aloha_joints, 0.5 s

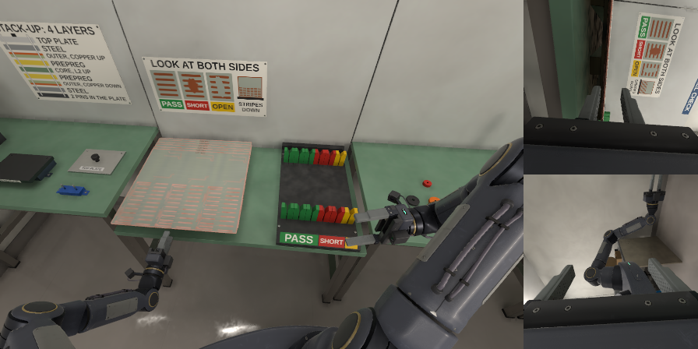R joints 50 37 -9 100 39 103 -70, 315 -324 366, 11 99 -8, 0 -8 -100, 110. L joints 48 100 21 71 -71 -62 -108, 605 210 58, 95 -32 0, 0 0 100, 30. Torso joints 591. Base. Head -14 47. Camera 50 -20 924, 66 -16 -73, -24 -97 0
[0.839, 1.752, 0.362, 1.243, -1.246, -1.081, -1.890, 0.27, 0.876, 0.647, -0.160, 1.742, 0.688, 1.798, -1.223, 1.00, 0.591, 0.000, 0.000, 0.000, -0.242, 0.819]

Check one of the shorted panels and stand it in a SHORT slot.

[0.797, 1.769, 0.379, 1.183, -1.230, -1.053, -1.866, 0.27, 0.877, 0.646, -0.161, 1.744, 0.688, 1.798, -1.223, 1.00, 0.591, 0.000, 0.000, 0.000, -0.241, 0.818]
